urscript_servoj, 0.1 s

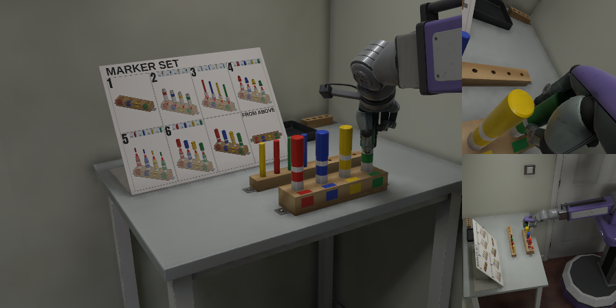R joints 5 78 37 -36 -47 56, 664 -123 99, 9 -8 -99, 73 -68 12, 15, tips 15 37 120, 25 67 123, 6 66 123, -8 28 68, -17 30 59. Torso joints 651. Base. Camera -85 506 425, 87 -37 -33, -41 -91 -5
servoj([0.0843, 1.3652, 0.037, -0.6254, -0.8210, 0.9726])
rq_move(215)
set_thumb([0.015, 0.037, 0.120])
set_index([0.025, 0.067, 0.123])
set_middle([0.006, 0.066, 0.123])
set_ring([-0.008, 0.028, 0.068])
set_little([-0.017, 0.030, 0.059])
set_torso([0.651])
set_base([0.000, 0.000, 0.0000])

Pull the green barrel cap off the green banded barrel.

servoj([0.0768, 1.3668, 0.032, -0.6323, -0.8266, 0.9812])
rq_move(254)
set_thumb([0.019, 0.062, 0.107])
set_index([0.020, 0.042, 0.115])
set_middle([0.005, 0.044, 0.112])
set_ring([-0.008, 0.028, 0.064])
set_little([-0.016, 0.031, 0.057])
set_base([0.000, 0.000, 0.0005])
